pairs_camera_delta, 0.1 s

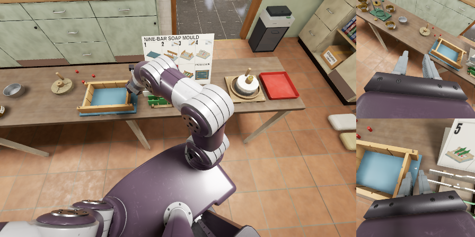R -249 -185 838, -30 -17 94, 89 -40 21, 19. L -611 71 395, -40 -37 84, 88 -42 24, 39. Base. Camera 773, 0 -47 -88

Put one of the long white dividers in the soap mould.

R: position x=+44 y=-12 z=+9 rotation rx=-0.5 ry=-6.3 rz=-12.0 | L: position x=+0 y=+0 z=+0 rotation rx=+0.0 ry=-0.2 rz=+0.0 | base forward=+0 left=+0 turn_left=+0.0
